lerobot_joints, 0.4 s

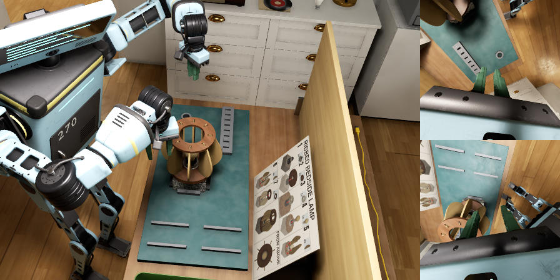R joints 116 17 -82 94 104 -100 -54, 426 -32 325, 0 1 -100, -73 -69 -1, 48. L joints 128 74 -94 121 -72 104 -65, 346 356 314, -1 0 -100, -91 41 1, 17. Torso joints 496. Base. Camera 860 -719 1282, -25 62 -74, 91 42 5
{"right_j1.pos": 116.0, "right_j2.pos": 17.5, "right_j3.pos": -81.8, "right_j4.pos": 94.2, "right_j5.pos": 103.7, "right_j6.pos": -100.4, "right_j7.pos": -54.3, "right_grip.pos": 43, "left_j1.pos": 128.4, "left_j2.pos": 73.7, "left_j3.pos": -93.9, "left_j4.pos": 121.4, "left_j5.pos": -72.4, "left_j6.pos": 104.2, "left_j7.pos": -64.5, "left_grip.pos": 16, "t1.pos": 496.3, "forward.pos": 0.0, "left.pos": 0.0, "turn_left.pos": 0.0}

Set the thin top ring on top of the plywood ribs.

{"right_j1.pos": 115.1, "right_j2.pos": 24.3, "right_j3.pos": -81.0, "right_j4.pos": 97.7, "right_j5.pos": 103.5, "right_j6.pos": -101.9, "right_j7.pos": -57.7, "right_grip.pos": 43, "left_j1.pos": 128.3, "left_j2.pos": 73.7, "left_j3.pos": -94.0, "left_j4.pos": 121.3, "left_j5.pos": -72.5, "left_j6.pos": 104.2, "left_j7.pos": -64.6, "left_grip.pos": 16, "t1.pos": 497.3, "forward.pos": 0.1, "left.pos": 0.2, "turn_left.pos": 0.0}
